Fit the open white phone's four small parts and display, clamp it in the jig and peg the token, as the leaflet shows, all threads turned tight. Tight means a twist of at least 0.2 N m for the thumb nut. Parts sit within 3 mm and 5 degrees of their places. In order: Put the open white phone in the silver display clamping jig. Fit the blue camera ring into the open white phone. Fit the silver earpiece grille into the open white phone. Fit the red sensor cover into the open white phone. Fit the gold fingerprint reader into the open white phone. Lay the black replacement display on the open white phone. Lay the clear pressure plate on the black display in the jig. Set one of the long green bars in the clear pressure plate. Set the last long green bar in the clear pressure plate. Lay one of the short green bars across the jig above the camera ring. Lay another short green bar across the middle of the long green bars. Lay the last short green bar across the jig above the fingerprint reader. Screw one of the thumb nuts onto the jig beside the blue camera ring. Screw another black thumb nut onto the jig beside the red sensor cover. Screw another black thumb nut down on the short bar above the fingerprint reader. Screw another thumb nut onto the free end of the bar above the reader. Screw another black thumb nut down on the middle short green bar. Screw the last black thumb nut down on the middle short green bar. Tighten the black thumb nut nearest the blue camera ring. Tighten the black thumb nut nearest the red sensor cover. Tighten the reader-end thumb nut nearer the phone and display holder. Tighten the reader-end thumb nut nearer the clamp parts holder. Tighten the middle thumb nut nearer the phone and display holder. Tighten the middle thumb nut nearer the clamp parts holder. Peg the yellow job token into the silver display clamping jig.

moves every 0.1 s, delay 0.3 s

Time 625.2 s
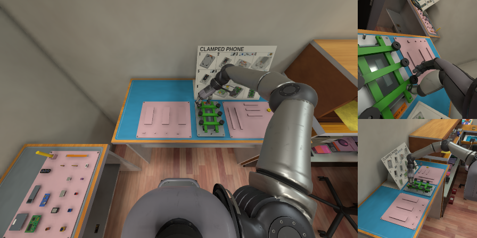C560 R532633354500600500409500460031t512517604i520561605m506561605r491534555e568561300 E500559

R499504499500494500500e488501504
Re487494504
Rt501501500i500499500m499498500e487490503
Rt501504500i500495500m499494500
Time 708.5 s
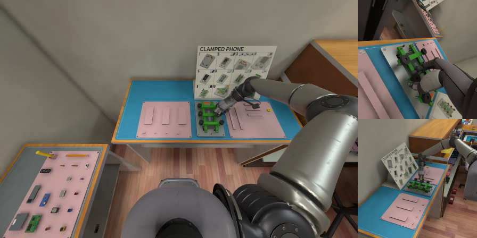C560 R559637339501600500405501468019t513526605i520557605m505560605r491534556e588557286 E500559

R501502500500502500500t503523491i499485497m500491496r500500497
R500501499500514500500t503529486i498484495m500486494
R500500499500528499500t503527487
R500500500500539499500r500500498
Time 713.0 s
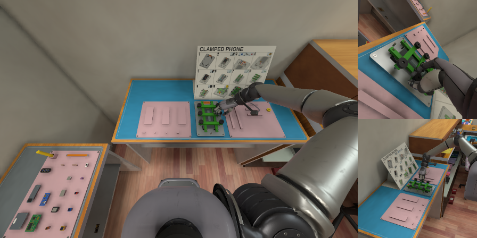C559 R560637339501600500400501494025t513524604i520553604m506569604r491535550e591555281 E500559

Rt500503500m500488500
Rt501500500i499498500m500494500
Rt501511496i499490498m500496498r500500499
R500502499500501499500t503522491i499485496m500491496r500500497
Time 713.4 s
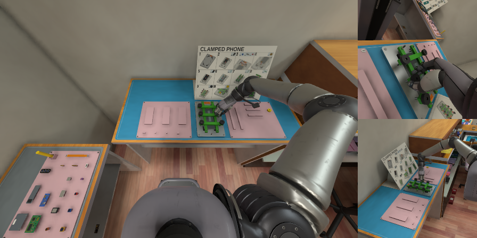C560 R559637339500600500405500467020t512526604i520558605m505560606r491534555e588557286 E500559

R501501499500514499500t503529486i498484494m499487494
R500501499500528499500t503527487m499486495
R500500499500540500500r500500498
R500500500500542500500i498486495r500500498
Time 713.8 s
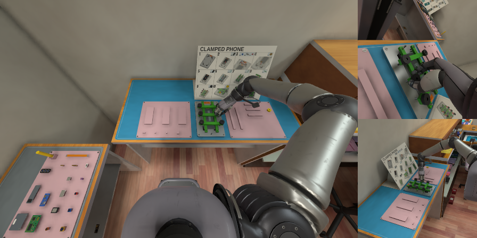C560 R559637339500600500405500470015t513529603i520554605m505560605r491534553e588557285 E500559

R500500501500532500500t508526488m500485495r500500498
R500500503500519500500
Rt503521489i498491497m499481493r500501498
Ri499497499m498479492
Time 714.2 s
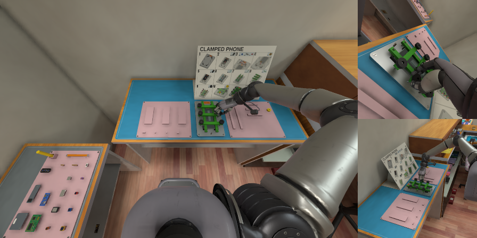C559 R559637339500600500401501511009t513534602i520548604m506561605r491534551e594554279 E500559

hold
Rt502520490r500501498
Rt501511496i500498500m499489497r500500499
Rt501500500i500499500m500499500r500500501
R501501506501494499500t500499500i500501500m500501500
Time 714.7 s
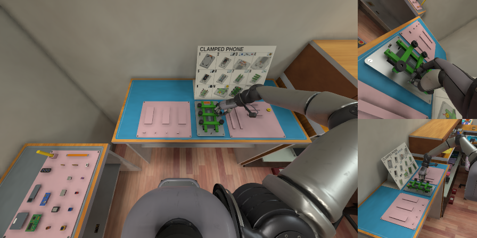C559 R559637338500600499401500517006t514535602i519545603m506562605r491535548e594553278 E500559

R501501505501479499500t500498500i500503500m500502500
R500501505501466499500t500497500i500504500m500503500
R499501505500457500500t499489501i501509501m500505500r500499501
R498501504500462500500t499499501i500503502m499498500r500499506
R498500502500475500500t500513496i499496500m499491499r500499504
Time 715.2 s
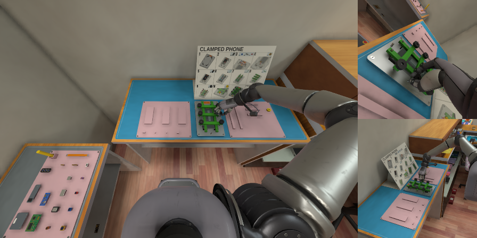C559 R559637339501600501400501494013t514531603i520549603m506565605r491535549e592555280 E500559

Rt502526490i498489497m499486497r500501500
Rt503526487i497488495m499486496r500500498
R498500501r500500498
Rt498518491m500485495r500500498
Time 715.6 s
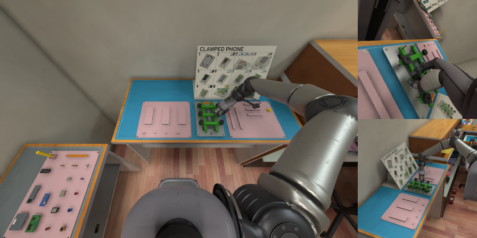C559 R560637339500600501405501468010t514532603i520548604m505562604r491534553e588557286 E500559

R498500503500507500500t496513493i499492497r500500498
R498500503500521500500t496514493m500485495r500500498
R498499503500535500500t495515492m500485495r500501498
R498499503500543500500
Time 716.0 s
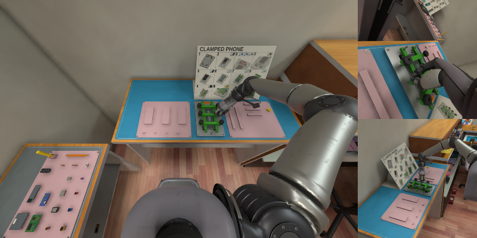C559 R559637339500600500405500468000t518540601i518544602m505561604r491535550e588557286 E500559

R499500504500539500500
R499500505501526500500t496516492m500485495r500501498
R500500507t500517491i499493497m499487496
Rt501516492m499488497
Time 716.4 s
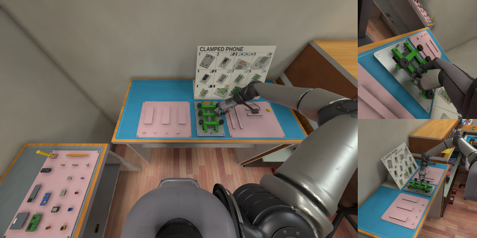C559 R559637338500600499400500506002t516538601i519544603m506561604r491535548e593554280 E500559

Rt500515493i499493497m498489497
Rt500514493
Rt499513494i499493497m498489497
Rt498505497i500498499m498492498r500499502
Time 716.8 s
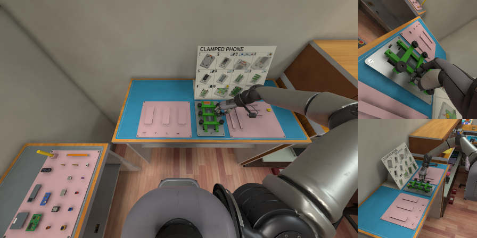C559 R559637338500600500401500517002t516539602i519546604m507561605r491536547e595554278 E500559

Rt497490502i500507501m499496500r500498505
Rt497480503i501513502m499499501r500499506
R502500507500499499500t496479503i501513501m499500500r500500506
R502501505500486499500t496482501i500510500r500499505
R501501503500472499500t499493500i500506500m498497500
R500501502500460500500t500499500
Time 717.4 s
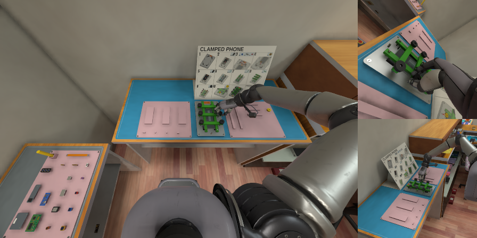C559 R559637339500600500401500517024t514524604i520557606m507563605r491535553e595553277 E500559

R499501501500458500500t500507500i500496500m499499500
R499501500500468500500t500512500i500488500
Rt500508500i500490500m501500500
Rt501504498i499500499m501496499r500500499
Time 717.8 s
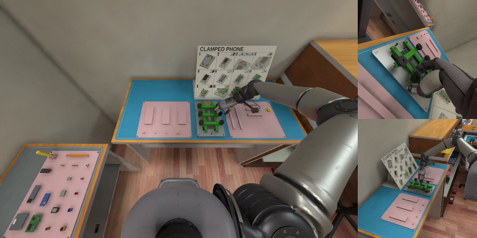C560 R559637339500600501403500477029t512520604i520560605m504563605r491533556e590556283 E500559

Rt502511495i498497497m500492498r500500498
Rt503521491i498491496m500487496r500500497
R500500500500502500500t502521491i499490497m500486496
R500500500500514500500t502521491i499489497m500484495r500500498
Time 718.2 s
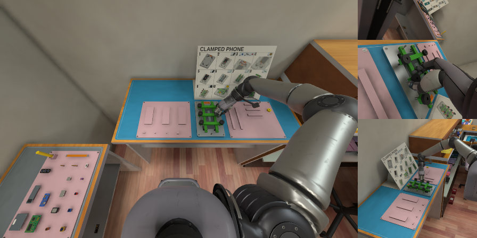C560 R559637339500600501406500467018t513528603i519556605m505561604r491534555e587557286 E500559

R500500499500528499500t502521491i499488497m499484495r500500498
R500500499500539499500m499483495r500500498
R500500501500543500500t503522490r500500498
R501500503500533500500t501520491i498490497m499481494r500500498
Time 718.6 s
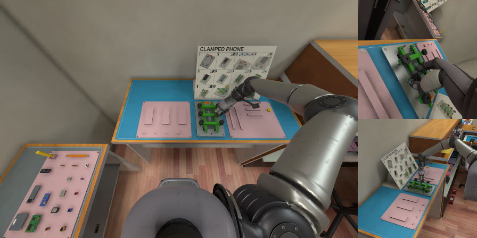C559 R559637339501600500401501483014t513530602i520553604m505560604r491534552e589557284 E500559

R501500504m499479492r500501498
hold
Rt501519491m498477492r500501498
hold
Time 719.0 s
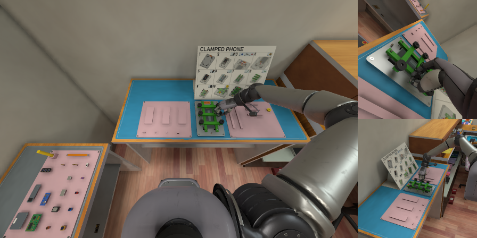C559 R559637339500600500401500515008t514534602i519548604m506561605r491534549e594554278 E500559

hold
R502500507t501511496i500497499m499489497
R502499508t501500500i500501500m501500500r500500501
R501499510t501499500i500502501m501501500
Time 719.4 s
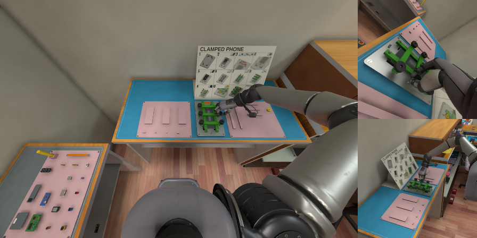C559 R559637338500600499401500517008t513533602i519547603m506560606r491535548e595553278 E500559

R500498511t500498500i500503500m500502500
R499498513t499497500i499503500m500502500
R498498514t499490501i500506500m499504499r500499502
R498499512t498487501i499507500m498503499r500499504
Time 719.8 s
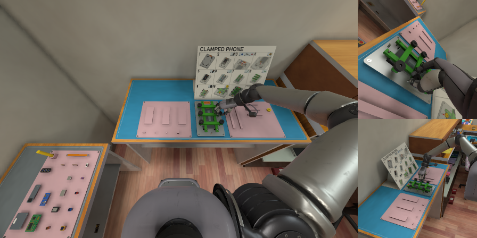C559 R559637339500600499401501517013t515532603i520551604m507563606r491535548e594553278 E500559

Rt498487501i499506500m498501499r500499505
Rt499492501i499504500m499497500r500500504
Rt499498500m500495500r500500503
Rt500501500i500499500
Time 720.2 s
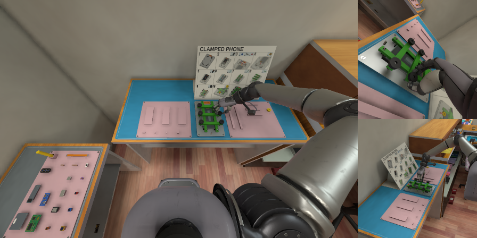C560 R559637342501600499402501518034t513518604i520562605m505566605r491534553e592553279 E500559

hold
hold
R497498496t500499500i500501500
R496498493501497501500t500504500i500499500m500498500
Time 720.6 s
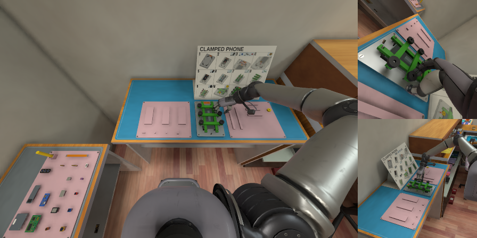C560 R558636342501600500402501518032t513517604i520562605m506562605r491534555e592553279 E500559

R497498493501483501500t500501500m500499500
R498498495500467500500t500506500i500497500m500497500
R498499498500454500500t500499500i500499500m500500501
R498500500500448500500m500501500
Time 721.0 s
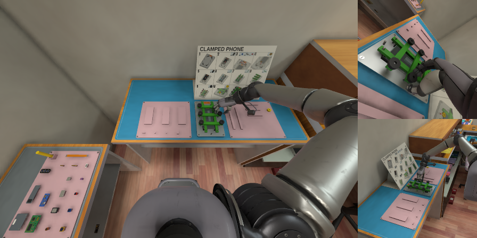C559 R558636340500600501400500509029t513519604i520561605m506560605r491534555e593553279 E500559

R498500500500446500500i500501500
R499499499500449500500
R498499499500463500500
R499499499
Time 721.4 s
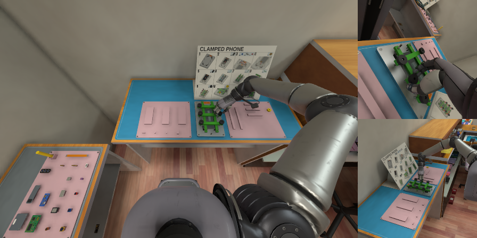C560 R558636340500600501408500460029t513519604i520560605m506561605r491534555e585557287 E500559

R499499499
R500499499500498500500
hold
hold
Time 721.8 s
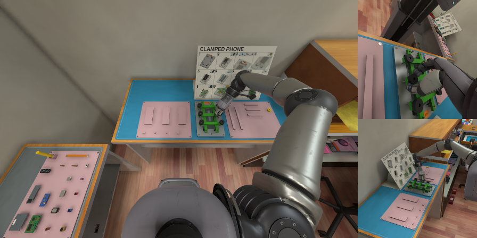C560 R558636340500600501425500433030t513518604i520561605m506561605r491534555e580559292 E500559

hold
Rt500508500i500493500m500492500
R499499499t500502500i500499500m500499500
Rt501512497i499495499m499495498r500500499
Rt500499500i500496500m499500500r500500501
Rt500498501i500497501m500501501
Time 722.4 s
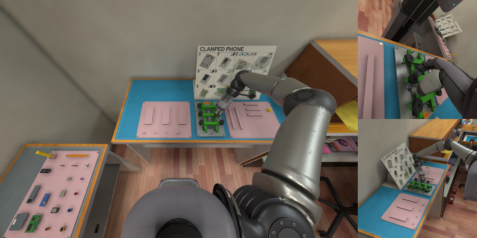C560 R558636340499600501426500433024t513521604i520558605m506557605r491534555e580559293 E500559

R499499499500502500500t500504500i500499500m500499500r500500501
R499499499500514500500t502516496i499494498m500493498r500500498
R499499499500529500500t502518494i499494497m500492497
R499499499500540500500t501513496i499495498m500495498r500500497
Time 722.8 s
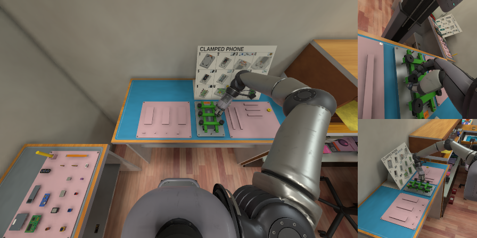C560 R558636340499600501425500434021t512523604i520556605m505557605r491534556e580559293 E500559

R499498498500543500500t503514495i499493498m500494498
R498498499500532500500t505517494i499492498m500492497r500500498
Rt507520493i499491497m499490496r500500498
Rt507523491i498491497m499488495r500500498
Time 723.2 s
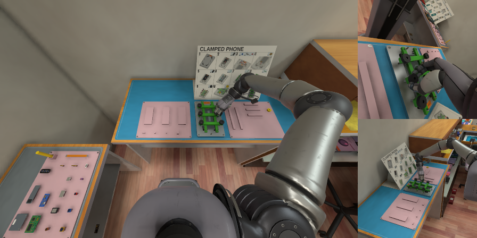C560 R558636340500600500407500464019t509525603i520555604m505556605r491534553e586557287 E500559

Rt507525489i498490496m499487494r500500498
Rr500501498
Rt507527489i498488496m499485494r500501498
R498498501500511500500r500501498
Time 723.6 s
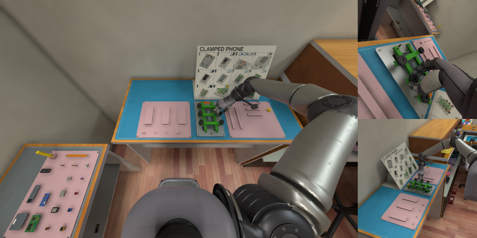C559 R558636340500600500402500479017t511525603i520553604m505556604r491534550e588556285 E500559

R498498501500530500500
R499498501500538500500
R499498501501530500500t506527488r500501499
R499499501
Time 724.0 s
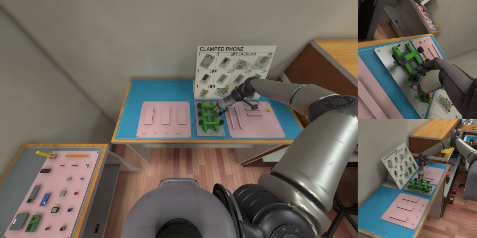C560 R558636340500600500401500489016t512525604i520553604m504555604r491535548e590555283 E500559

hold
hold
hold
R499499502500523500500
